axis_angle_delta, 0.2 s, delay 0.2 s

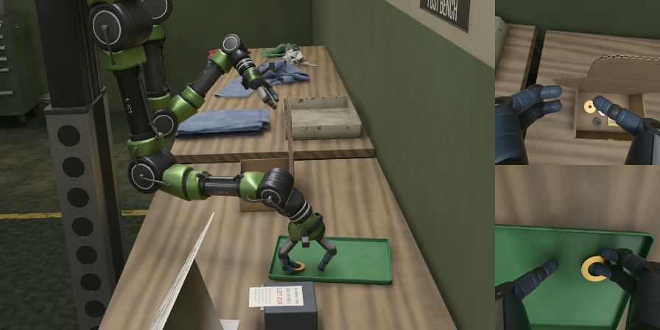R 512 -377 11, 0 0 -100, -100 0 0, 51, tips 0 -35 136, 12 38 137, -12 29 135. L 457 250 265, 58 1 -81, -1 -100 -2, 40, tips 0 29 129, 12 -28 130, -12 -28 131. Base. Camera 423 -1780 819, -3 94 -35, 100 2 -5

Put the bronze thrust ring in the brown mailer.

right position: -1.0 0.4 0.8; rotation: -0.10 -0.26 0.96 0.2; gripper: 6.6; thumb: 0.0 -0.4 0.1; index: 0.0 0.1 0.3; middle: 0.0 1.9 0.5
left position: 0.0 0.0 0.0; gripper: 4.1; thumb: 0.0 0.1 0.1; index: 0.0 0.0 0.0; middle: 0.0 0.0 0.0
base: 0.0 0.0 0.0
